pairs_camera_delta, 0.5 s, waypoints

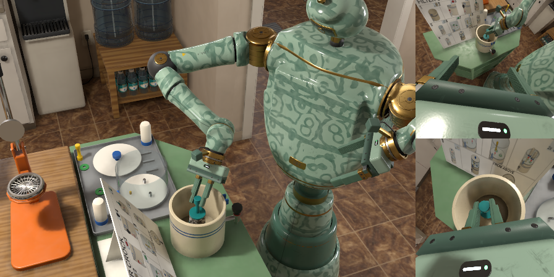R -29 182 1487, -32 95 5, -89 -32 33, 21. L 318 63 1213, -72 34 61, 33 -60 73, 110. Base. Camera 1266, 2 -76 -65

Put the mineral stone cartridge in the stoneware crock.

R: position x=+0 y=+22 z=+21 rotation rx=-0.1 ry=-0.1 rz=+0.0 grip=-20 | L: position x=+0 y=-1 z=+0 | base forward=+0 left=+0 turn_left=+0.1
